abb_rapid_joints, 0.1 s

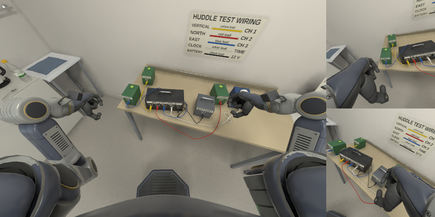R joints 85 47 -47 123 73 -102 20, 373 -299 304, 0 34 -94, 100 0 0, 9, tips 18 30 106, 18 64 108, 6 43 74, -10 40 66, -21 39 60. L joints 53 30 -20 129 44 -115 19, 393 272 290, 7 -34 -94, -98 -19 -1, 25, tips 17 -19 106, 17 -74 108, 7 -44 74, -10 -40 66, -21 -39 60. Torso joints 667. Base. Camera 106 -2 699, 58 -1 -81, -2 -100 0
T_ROB_R: MoveAbsJ [85.0,46.5,-47.4,123.5,72.7,-101.8,19.8], vmax, fine, tool0;
T_ROB_R: g_MoveTo 8.9;
T_ROB_R: Set_thumb [17.6,29.9,106.3];
T_ROB_R: Set_index [17.8,64.2,107.9];
T_ROB_R: Set_middle [6.5,43.3,74.5];
T_ROB_R: Set_ring [-9.7,40.0,65.8];
T_ROB_R: Set_little [-21.3,39.2,59.9];
T_ROB_L: MoveAbsJ [53.0,29.8,-20.4,129.1,43.8,-115.2,19.5], vmax, fine, tool0;
T_ROB_L: g_MoveTo 25.0;
T_ROB_L: Set_thumb [16.5,-19.1,106.2];
T_ROB_L: Set_index [16.6,-74.4,107.8];
T_ROB_L: Set_middle [6.5,-43.8,73.7];
T_ROB_L: Set_ring [-9.9,-40.2,65.9];
T_ROB_L: Set_little [-21.2,-38.9,59.5];
Set_torso [667.3];
Set_base [0.0,0.0,0.0];

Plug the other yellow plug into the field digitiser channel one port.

T_ROB_R: MoveAbsJ [85.1,46.4,-47.5,123.4,72.6,-101.8,19.7], vmax, fine, tool0;
T_ROB_R: g_MoveTo 9.3;
T_ROB_R: Set_index [17.3,64.7,107.1];
T_ROB_R: Set_middle [6.5,43.4,74.6];
T_ROB_R: Set_ring [-9.8,39.9,65.8];
T_ROB_R: Set_little [-21.1,39.2,60.0];
T_ROB_L: MoveAbsJ [65.1,35.8,-26.1,124.9,58.8,-115.1,15.9], vmax, fine, tool0;
T_ROB_L: g_MoveTo 24.7;
T_ROB_L: Set_middle [6.5,-43.9,73.3];
T_ROB_L: Set_ring [-10.0,-40.3,65.3];
T_ROB_L: Set_little [-20.9,-38.9,59.5];
Set_base [0.1,0.0,0.0];
